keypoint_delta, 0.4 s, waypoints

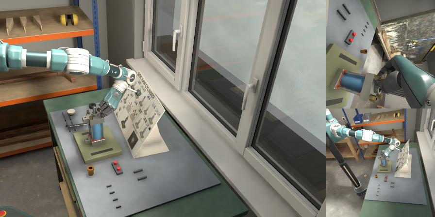R -240 918 1291, -66 75 -7, 10 -1 -100, 1, tips 15 34 124, 17 55 124, 7 45 62, -10 43 56, -22 42 51. Base. Camera 1920, 3 56 83, 100 -6 0

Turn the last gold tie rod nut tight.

R499497495501501504499501513t507543475i509461473m500500500r500500500l500500500 B500501501
